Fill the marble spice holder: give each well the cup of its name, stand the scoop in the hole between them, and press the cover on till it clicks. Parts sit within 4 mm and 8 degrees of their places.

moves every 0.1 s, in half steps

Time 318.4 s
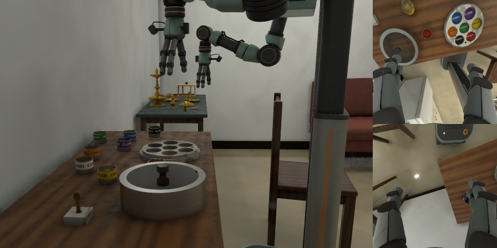C512 R523538645500600500466500406126t500425646i512574647m488574647e595505619 L493514498500600500534500594126t500575645i512426647m488426647e545470440

R502498501 L504498501t500499500i500501500m500501500
L500506500500502500500t500491500i500509500m500509500
L497518497500504500500t500488500i500512500m500512500
L491538495500508500500t500489500i500511500m500511500
L485560493500514500500t500491500i500511500m500511500
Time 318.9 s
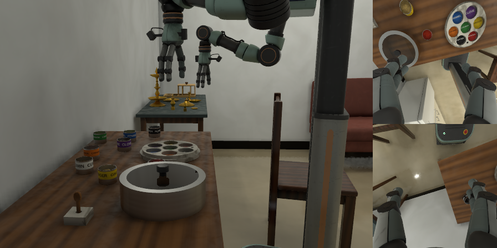C512 R523537645500600500466500406126t500425646i512574647m488574647e594505619 L491520497500600500538500593108t500563646i512438647m488438647e547474442

L482578492500518500500t500493500i500511500m500511500
L480586489499520502500t500494500i500511500m500511500
L478592489499520502500t500494500i500511500m500511500
L476594488499520502500t500494500i500511500m500511500
L476594490499522502500t500493500i500511500m500511500
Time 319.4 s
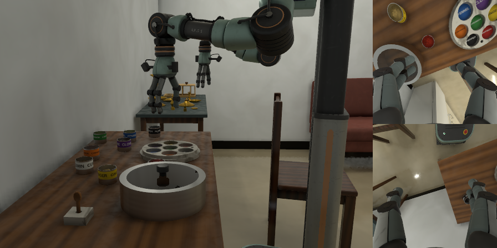C512 R523537645500600500466500406126t500425646i512574647m488574647e594505619 L485543494501600500554500584082t500554646i512454647m488454647e554489455

L476590490499522502500t500492500i500505500m500505500
L476590488499520502500t500491500i500505500m500505500
L476592488499520502500t500491500
L480586489499520502500t500502500i500501500m500501500
L483574493499516502500t500494499i500509499m500509499
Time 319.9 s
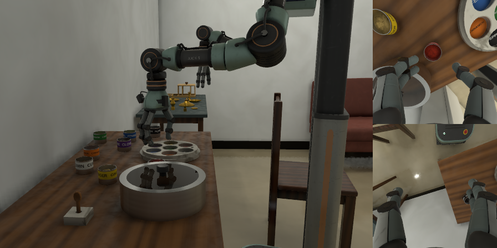C512 R523537645500600500466500406126t500425646i512574647m488574647e594505619 L478567491501600500568500573068t500545646i512460647m488460647e554497467

L490558497499510502500t500497500i500501500m500501500
L496546499
L500534500t500498500
L502522501
L502510501
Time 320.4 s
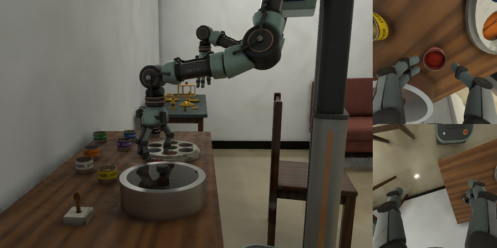C512 R523537645500600500466500406126t500425646i512574647m488574647e594505619 L477578491500600500570500571062t500540646i512461647m488461647e552499473

hold
L503498499
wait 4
L504496499
hold
hold
L502496501
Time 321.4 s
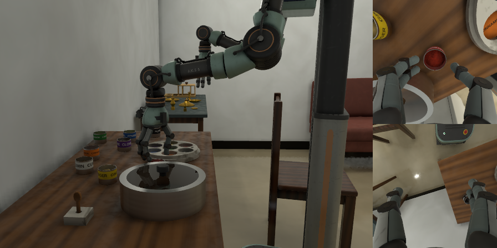C512 R523537645500600500466500406126t500425646i512574647m488574647e594505619 L478578491500600500570500571062t500540646i512461647m488461647e553499473

hold
L502502501
L501520503
L501534503502500501500
L501534503
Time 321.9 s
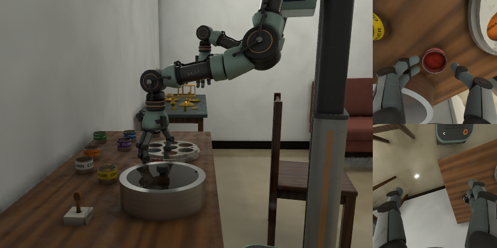C512 R523537645500600500466500406126t500425646i512574647m488574647e594505619 L477582491500600500570500571062t500540646i512461647m488461647e552499475

L501522503
L502508501
hold
hold
hold
Lt500495500i500505500m500505500
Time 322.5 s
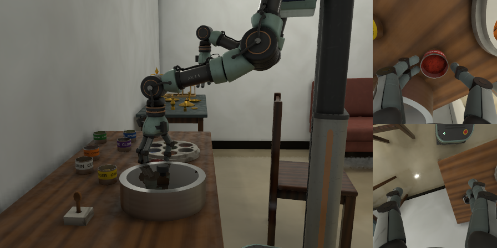C512 R523537645500600500466500406126t500425646i512574647m488574647e594505619 L477585491500600500570500571062t500540646i512461647m488461647e551500476

L502498501
Lt500495500i500505500m500505500
Lt500495500i500505500m500505500
Lt500495500i500505500m500505500
Lt500495500i500505500m500505500
Lt500499500i500502500m500501500
Lt500494499i500505499m500505499
Lt500487497i500509498m500509498
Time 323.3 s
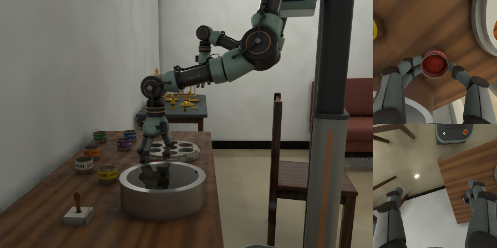C512 R523537645500600500466500406126t500425646i512574647m488574647e594505619 L477585491500600500570500571047t500533646i512469647m488468647e551500476

Lt500483495i500512497m500513497
L502494501
L502482501500502500500t500484496i500513497m500514497
L502466501
L504446501500506500500
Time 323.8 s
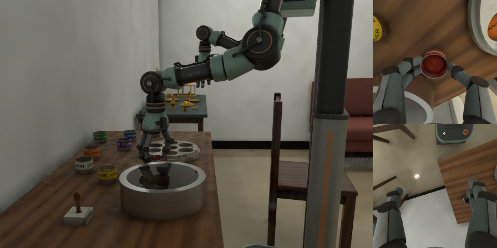C512 R523538645500600500466500406126t500425646i512574647m488574647e594505619 L477580491500600500571500570045t500531645i512469647m488469647e552499475

L511436506500508500500
L527442519500510500500
L545460536500510500500
L565474552500510500500
L578484563500512500500
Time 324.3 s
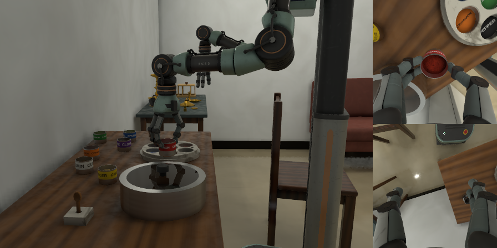C512 R523537645500600500466500406126t500425646i512574647m488574647e594505619 L488569499500600500577500564045t500531645i512469647m488469647e560499471

L587486568498514499500
L585486567499514497500
L577488561501512498500
L565490552500510500500
L554492542500508500500
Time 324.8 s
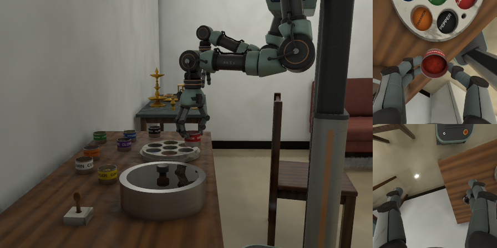C512 R524538645500600500466500406126t500425646i512574647m488574647e594505619 L507566515500600500584500555045t500531645i512469647m488469647e580503484

L542494532500506500500
L529496522
L519496512501502498500
L509498505
L504500501500502500500
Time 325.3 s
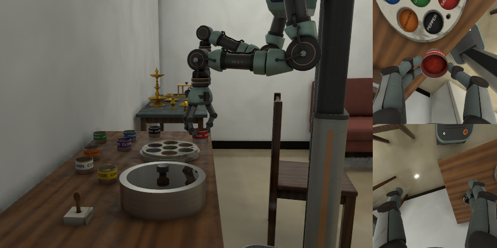C512 R523538645500600500466500406126t500425646i512574647m488574647e594505619 L513566519501600500585500553045t500531645i512469647m488469647e587503491

hold
L501498498
B500500498
B501501489
B504501473
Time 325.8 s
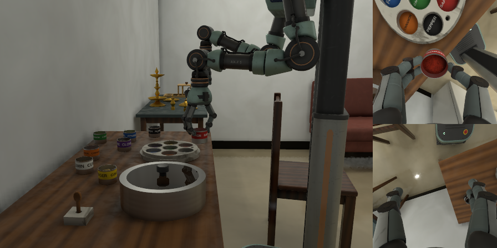C512 R525537646500600500464500407126t500425646i512574647m488574647e595505619 L512566521500600500586500550045t500531645i512469647m488469647e586503491

B507502456
B509502442
B509503434
B509503432
B509503437
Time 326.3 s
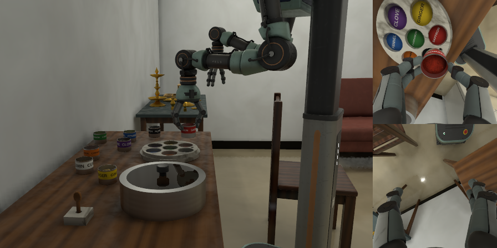C512 R542538662500600500445500416126t500425646i512574647m488574647e604505621 L502566543500600500595500531045t500531645i512469647m488469647e570503497

B508503445
B506502459
B503501478
hold
hold
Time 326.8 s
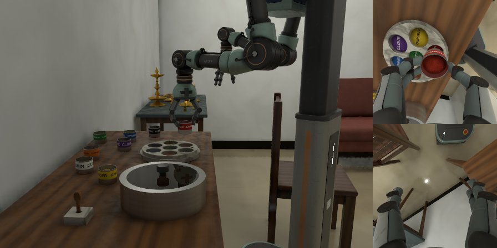C512 R552538668500600500437500422126t500425646i512574647m488574647e610505620 L499566553500600499598500521045t500531645i512469647m488469647e560503502

hold
L502502498500504500500 B500500499
L502508496500506500500
L500516496500510500500
L502520494502514500500
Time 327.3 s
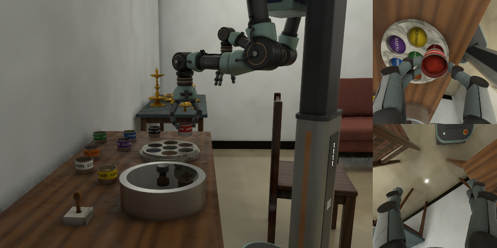C512 R552538668500600500437500423126t500425646i512574647m488574647e610505620 L500569553500600500599500515045t500531645i512469647m488469647e560503502

L502520494502514502500
L504516494500512502500
L504510496500508500500
L502504498500504500500
L500502500
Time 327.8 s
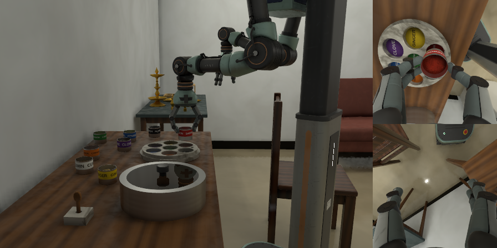C512 R552538668500600500437500423126t500425646i512574647m488574647e610505620 L500572552500600500600500507045t500531645i512469647m488469647e560503501

hold
L502498500
hold
L502500500
L504516502
L504530506500502500500
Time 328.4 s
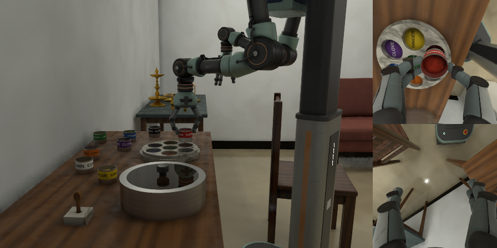C512 R552537668500600500437500423126t500425646i512574647m488574647e610505620 L500575552500600500600500507045t500531645i512469647m488469647e560503502

L504532504500514500500
L500520502500524500500
L500516498502522500500
L502514498502516500500
L504514498
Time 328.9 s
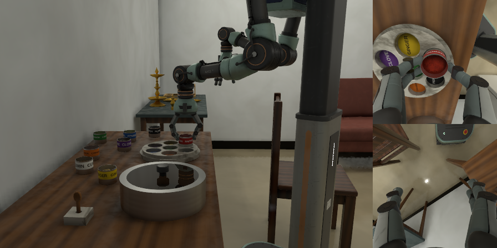C512 R552537668500600500437500423126t500425646i512574647m488574647e610505620 L500580553500600501600500491045t500532645i512469647m488469647e560504503

L502510500
hold
hold
hold
hold
